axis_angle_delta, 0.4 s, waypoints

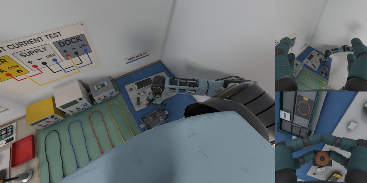R 298 -269 61, -10 -3 -99, 93 35 -10, 0, tips 19 -5 109, 19 8 109, -19 24 109, -19 -19 109. L 427 312 652, 25 -96 -7, -88 -26 40, 112, tips 19 66 131, 19 -66 131, -19 -66 131, -19 66 131. Base. Head -28 60. Camera 111 -31 720, 44 -24 -87, -48 -88 0

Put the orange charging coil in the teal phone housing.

right position: -4.8 2.8 0.0; rotation: 0.23 0.31 0.92 48.5; thumb: 0.0 0.1 -0.1; index: 0.0 -0.2 -0.1; middle: 0.0 -0.4 -0.1; ring: 0.0 0.3 -0.2
left position: 0.0 0.0 0.0; rotation: 0.17 -0.93 -0.34 0.1
base: 0.0 0.0 0.0
